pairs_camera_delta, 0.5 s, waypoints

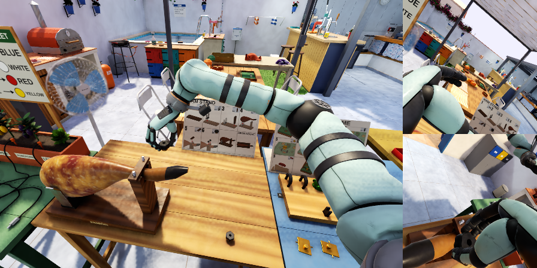R -106 31 487, -1 81 58, -91 23 -33, 23, tips 13 21 105, 18 55 105, 3 57 105. L -487 -19 381, 95 -11 29, 29 62 -73, 81, tips 12 18 99, 18 -97 100, 4 -98 101. Base. Head -21 34. Camera 677, 2 -80 -59

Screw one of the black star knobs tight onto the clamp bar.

R: position x=-86 y=+14 z=+51 rotation rx=+0.9 ry=-6.0 rz=-4.5 grip=-15 thumb thumb_x=+1 thumb_y=+13 thumb_z=-3 index index_x=-1 index_y=-8 index_z=-2 middle middle_x=+0 middle_y=-5 middle_z=-1 | L: position x=+0 y=+0 z=-1 rotation rx=+0.1 ry=+0.0 rz=+0.0 thumb thumb_x=+0 thumb_y=+0 thumb_z=+0 index index_x=+0 index_y=-1 index_z=+0 middle middle_x=+0 middle_y=+0 middle_z=+0 | base forward=+0 left=+0 turn_left=+0.0 | head pan=-0.1 tilt=+0.1
